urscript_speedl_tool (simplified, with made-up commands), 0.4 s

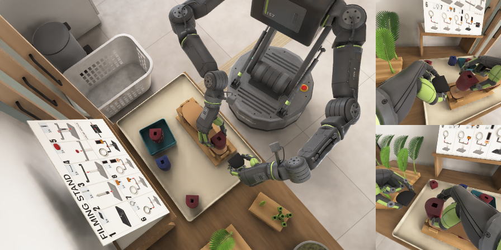R -13 1123 317, 36 82 -45, -78 0 -63, 42, tips 15 17 124, 24 74 126, 6 74 126, -10 43 56, -22 42 51. L 54 1113 229, -43 71 56, 79 0 61, 29, tips 15 -17 124, 15 -76 125, 6 -45 63, -10 -43 56, -22 -42 51. Camera 1267, -10 94 32, 99 11 0

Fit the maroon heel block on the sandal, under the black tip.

right: speedl(in_tool([-0.006, -0.002, 0.007, 0.00, 0.00, 0.00]), a=5)
right: rq_move(182)
right: set_thumb([0.000, 0.000, 0.000])
right: set_index([0.000, 0.000, 0.000])
right: set_middle([0.000, 0.000, 0.000])
right: set_ring([0.000, 0.000, 0.000])
right: set_little([0.000, 0.000, 0.000])
left: speedl(in_tool([0.000, 0.000, 0.000, 0.00, 0.00, 0.00]), a=5)
left: rq_move(219)
left: set_thumb([0.000, 0.000, 0.000])
left: set_index([0.000, 0.000, 0.000])
left: set_middle([0.000, 0.000, 0.000])
left: set_ring([0.000, 0.000, 0.000])
left: set_little([0.000, 0.000, 0.000])
